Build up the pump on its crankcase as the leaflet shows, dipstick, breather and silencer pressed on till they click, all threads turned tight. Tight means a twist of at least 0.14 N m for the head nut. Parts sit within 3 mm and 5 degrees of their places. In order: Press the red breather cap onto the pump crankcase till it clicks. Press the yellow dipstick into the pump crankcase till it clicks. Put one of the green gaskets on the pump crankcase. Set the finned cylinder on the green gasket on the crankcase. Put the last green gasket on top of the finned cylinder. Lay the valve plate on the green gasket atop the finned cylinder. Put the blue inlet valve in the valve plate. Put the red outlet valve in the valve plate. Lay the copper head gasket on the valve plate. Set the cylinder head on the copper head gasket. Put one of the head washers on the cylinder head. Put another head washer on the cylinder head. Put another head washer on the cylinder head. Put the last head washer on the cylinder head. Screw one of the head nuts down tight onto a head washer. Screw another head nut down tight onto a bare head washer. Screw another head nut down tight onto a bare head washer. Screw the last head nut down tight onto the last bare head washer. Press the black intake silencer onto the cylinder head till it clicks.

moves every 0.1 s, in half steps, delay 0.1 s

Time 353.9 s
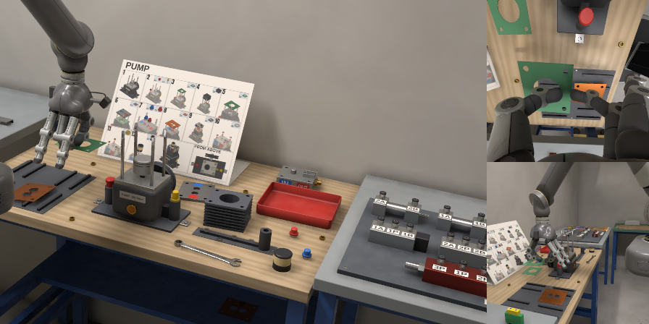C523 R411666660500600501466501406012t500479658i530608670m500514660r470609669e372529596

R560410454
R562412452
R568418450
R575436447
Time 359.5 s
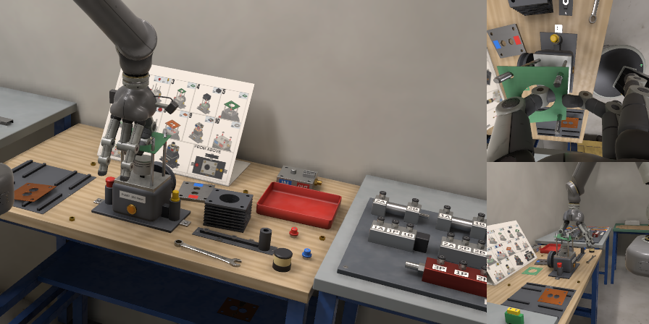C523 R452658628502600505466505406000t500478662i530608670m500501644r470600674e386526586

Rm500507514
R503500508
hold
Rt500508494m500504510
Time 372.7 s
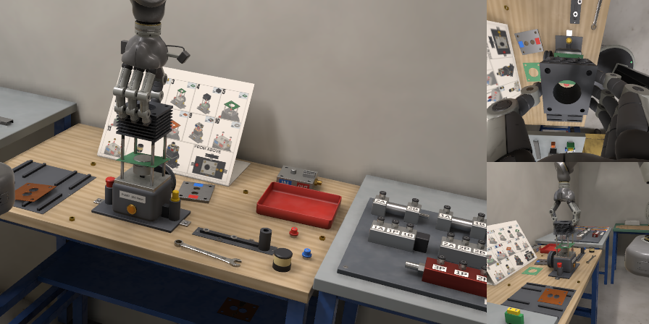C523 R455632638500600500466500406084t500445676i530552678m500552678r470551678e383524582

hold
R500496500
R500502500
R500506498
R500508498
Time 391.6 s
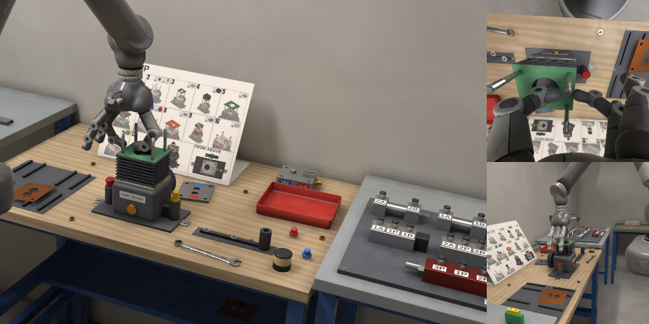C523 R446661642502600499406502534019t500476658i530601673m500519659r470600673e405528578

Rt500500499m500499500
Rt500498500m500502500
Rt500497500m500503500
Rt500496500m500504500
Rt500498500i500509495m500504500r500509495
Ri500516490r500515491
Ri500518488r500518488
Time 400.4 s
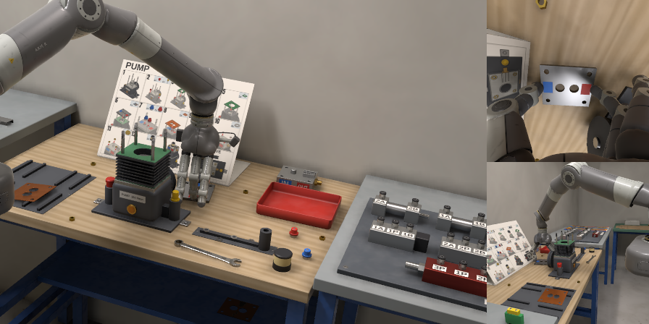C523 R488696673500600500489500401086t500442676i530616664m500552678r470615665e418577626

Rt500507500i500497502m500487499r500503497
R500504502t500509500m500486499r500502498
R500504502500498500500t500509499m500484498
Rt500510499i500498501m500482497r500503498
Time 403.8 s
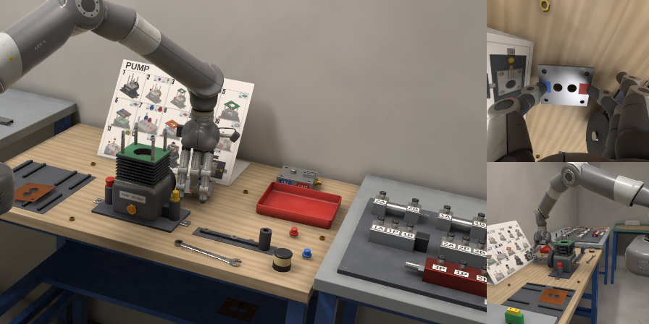C523 R488692673500600500489500401075t500447676i530596676m500546676r470595676e417575625

R500454498
R498442498
R498430500
R500422500
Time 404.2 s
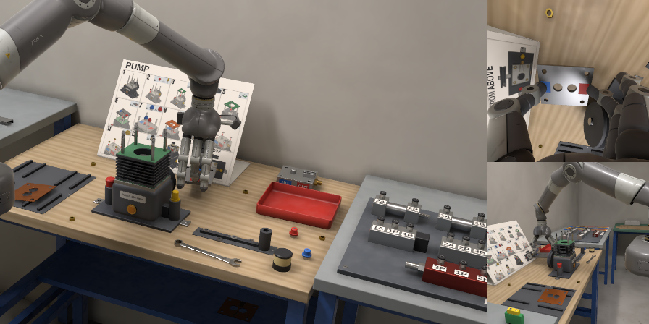C523 R488680673500600500489500401075t500447676i530596676m500546676r470595676e414569623

R502418500
R500420500
R498422498
R496420496500496500500
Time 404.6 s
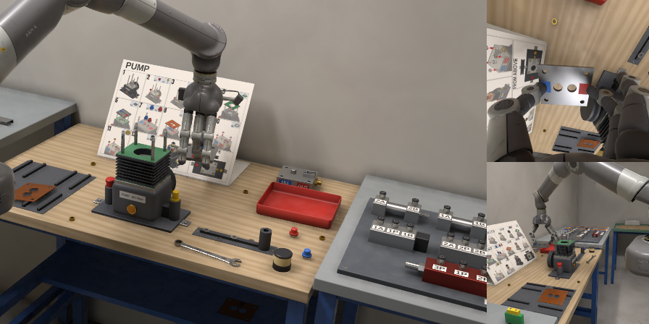C523 R488663673500600500489500401075t500447676i530596676m500546676r470595676e412561620

R493422493500490500500
R489424487500486500500
R484430481500480500500
R478436476500476502500
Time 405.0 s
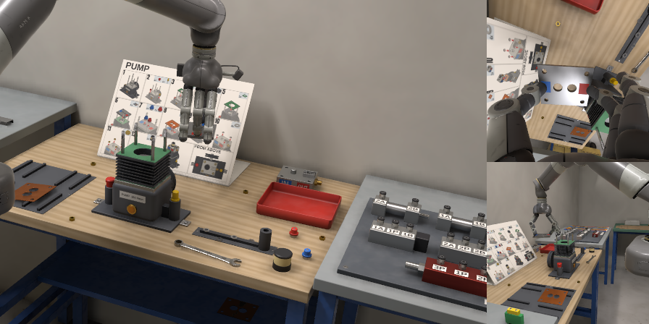C523 R486647671500600500500500400075t500447676i530596676m500546676r470595676e408553614

R473442472500470502500
R473446470500466500500
R471456467498466500500
R469464467498464500500
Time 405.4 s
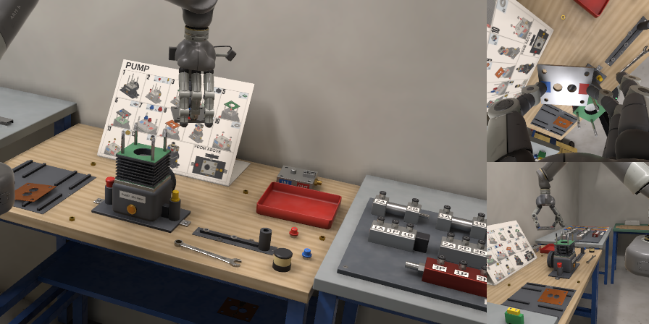C523 R480636664500600500524500403075t500447676i530596676m500546676r470595676e403543606

R469472467500462502500
R469478467500464502500
R471486465500464500500
R469492467500464500500
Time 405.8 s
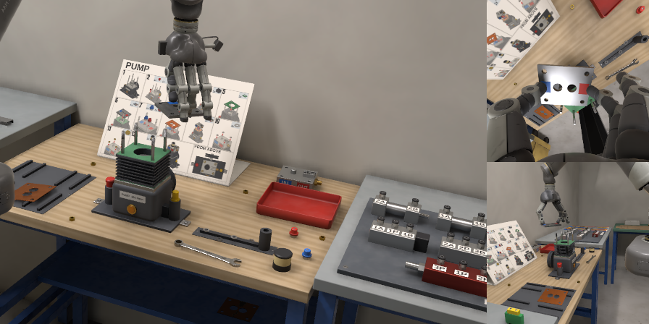C523 R473632656500600500551500414075t500447676i530596676m500546676r470595676e399535598

R469494467498464502500
R469494467498464502500
R469496467500464500500
R469496465500464500500
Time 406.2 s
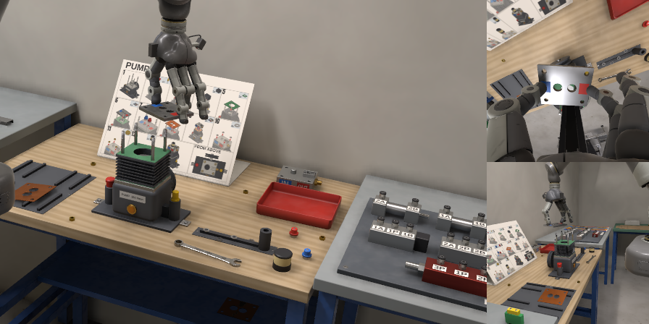C523 R467632649500600500573500432075t500447676i530596676m500546676r470595676e395529590

R469496465500464502500
R471498467500464502500
R473504470500466500500
R476510474498472500500
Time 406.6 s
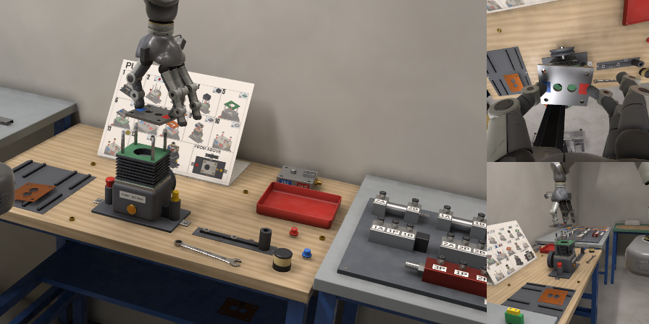C523 R460633642500600500589501454075t500447676i530596676m500546676r470595676e392525582

R482514480498480502500
R489514485500486502500
R493512491500492500500
R496508496500496500500
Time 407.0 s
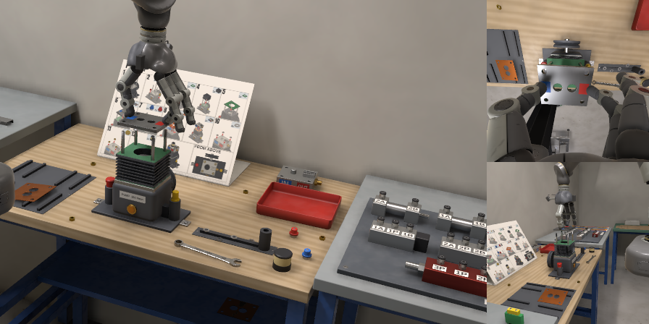C523 R457636638499600500594501465075t500447676i530596676m500546676r470595676e391524580

R498504500i500499501m500462489r500499500
hold
hold
hold
hold
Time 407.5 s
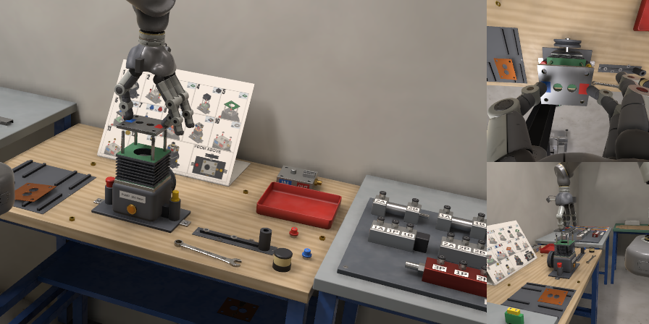C523 R457637638499600500594501466075t500447676i530595677m500546676r470594676e391524580

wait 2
R498502498
R498506498
R498510498500500502500
R500512498
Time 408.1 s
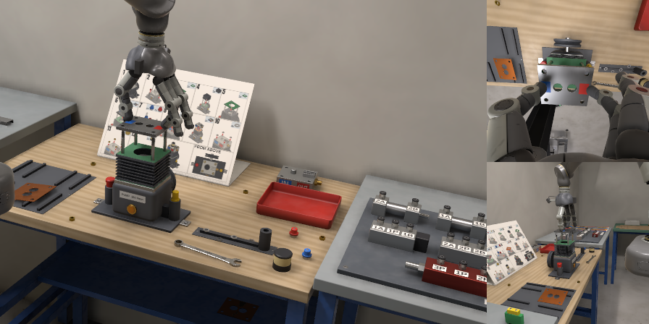C523 R457639638499600500594501466075t500447676i530595677m500546676r470594676e391525580

R500512500
R500510500
hold
hold
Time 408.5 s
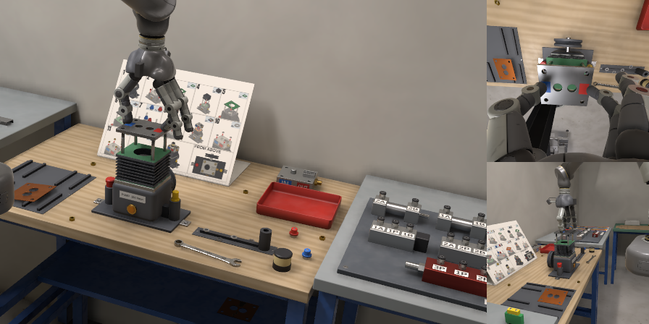C523 R457640638498600500594502466075t500447676i530595677m500546676r470594676e392525581

R500506500
R498502498
R498494498
R500488498
R500484500
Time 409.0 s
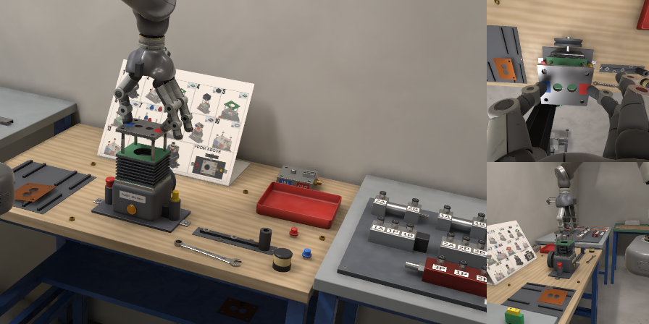C523 R457639638498600500594501466075t500447676i530595677m500546676r470594676e391525580

R500484500
hold
hold
hold
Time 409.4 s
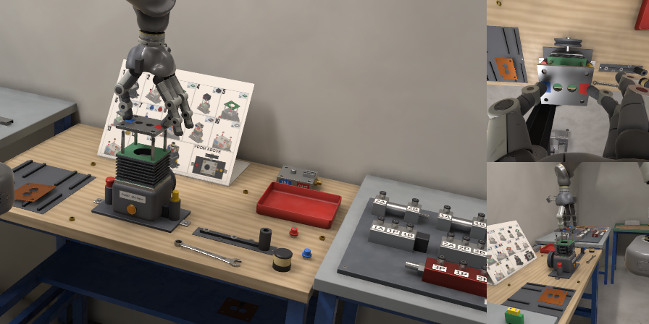C523 R457637638498600500594501466075t500447676i530595677m500546676r470594676e391524580

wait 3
R500500500
R500506500
R500510500
R500512500
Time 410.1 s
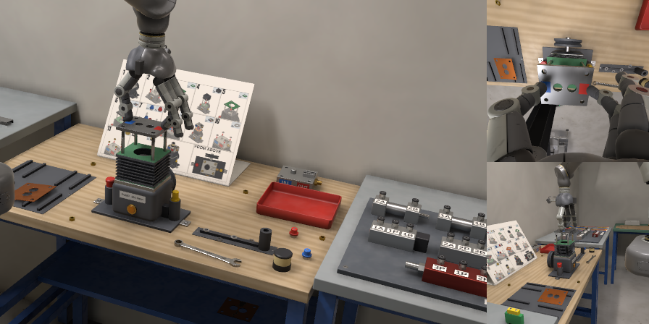C523 R457639638498600500594501466075t500447676i530595677m500546676r470594676e392525580

R500510500
R500510500
hold
hold
R498506500
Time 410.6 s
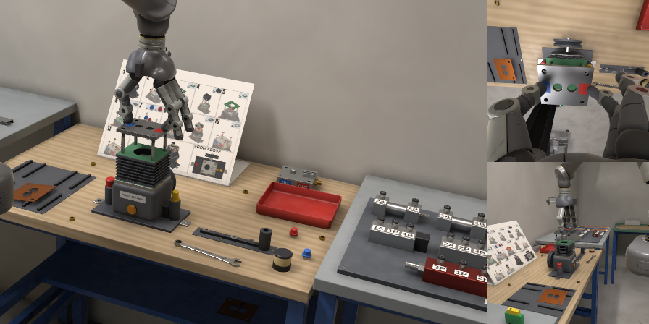C523 R457640638498600500594502466075t500447676i530595677m500546676r470594676e392525581

R498502500
R498494500
R498486500
R500482500
R500486498
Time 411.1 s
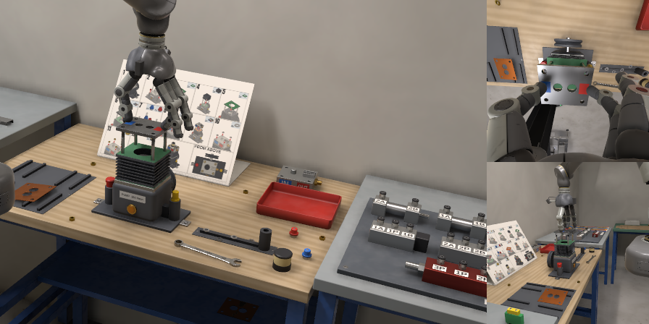C523 R457638638498600500594501466075t500447676i530595677m500546676r470594676e391525580

R500492498
hold
R500496500
hold
Rt500528494m500463490
hold
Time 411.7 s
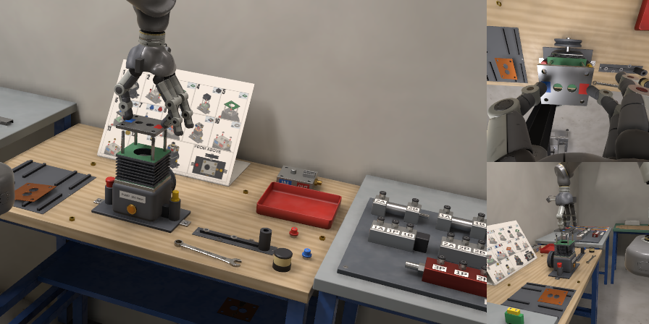C523 R457637638498600500594501466075t500448676i530595677m500546677r470594676e391524580

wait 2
R502500500
R502506500
R502510498
R500512498
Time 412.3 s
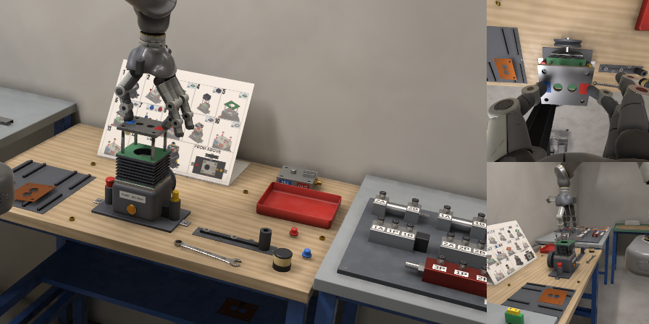C523 R458639638498600500594501466075t500448676i530595677m500546677r470594676e392525581

R500510500
R500510500
hold
hold
R498506500
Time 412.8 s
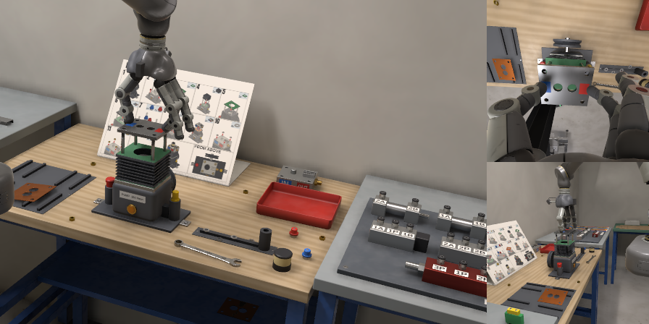C523 R458640638499600500594501466075t500448676i530595677m500546677r470594676e392525581

R498502500
R498494500
R498486498
R500484498
R500486500
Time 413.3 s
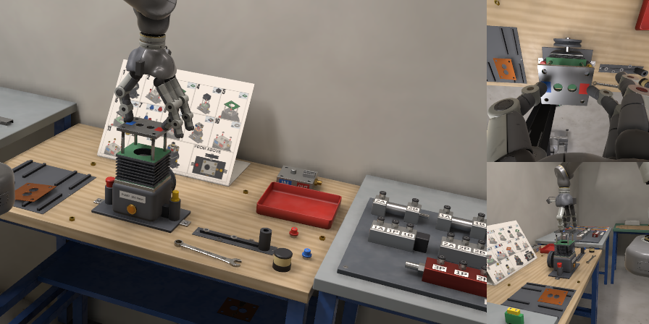C523 R457638638498600500594501466075t500448676i530595677m500546677r470594676e391525580

hold
R500494500
hold
hold
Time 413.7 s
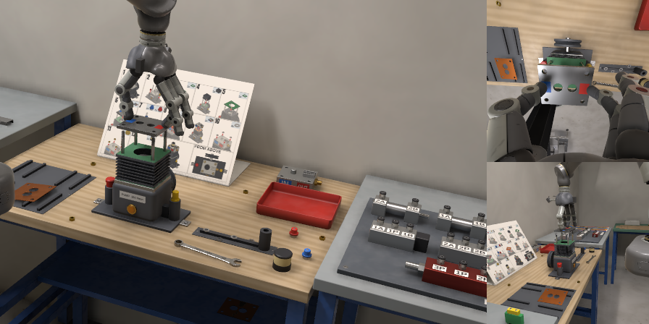C523 R457637638498600500594501466075t500448676i530595677m500546677r470594676e391524580

hold
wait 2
R498502500498498500500
R496506500
R496510502
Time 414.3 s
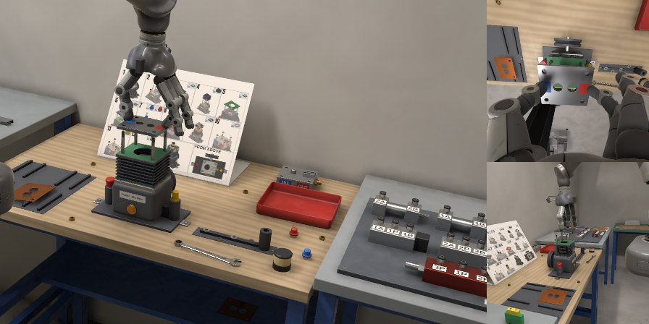C523 R457638638498600499594501467075t500448676i530595677m500546677r470594676e391525580

R498512500
R500510500
R500508500
R498510498
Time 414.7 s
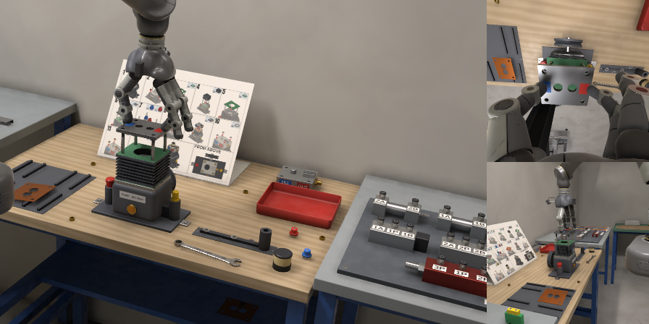C523 R457640638498600499594502467075t500448676i530595677m500547677r470594676e392525581

hold
hold
R500500496498500498500
hold
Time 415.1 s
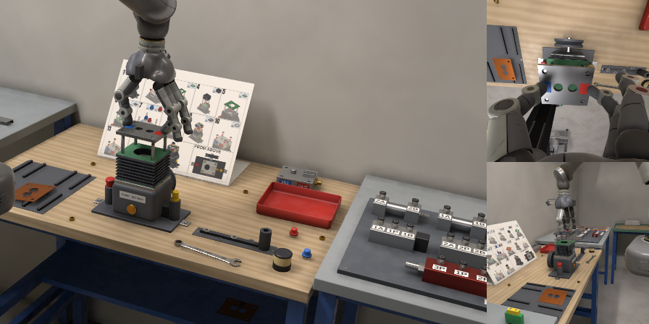C523 R457641638498600499594501466075t500448676i530595677m500547677r470594676e392525582

hold
R500502496
R500508496
R499514494
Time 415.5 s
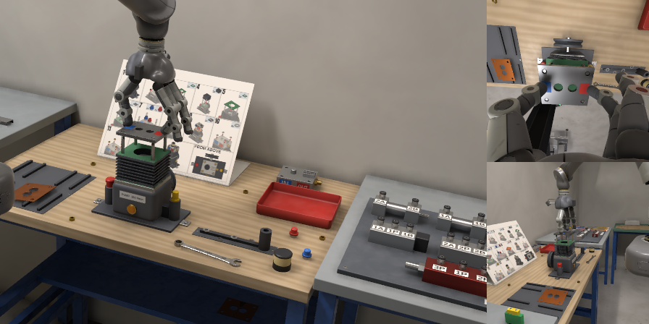C523 R457642638499600499594501466075t500448676i530595677m500547677r470594676e392526582

R499516494
R499514494
R499512494
hold
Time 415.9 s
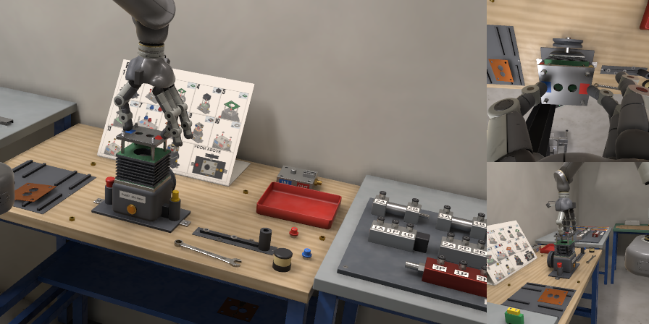C523 R457644638499600499594501466075t500448676i530595677m500547677r470594676e393526583

hold
R499504494
R499498494
R499494494
R499492492
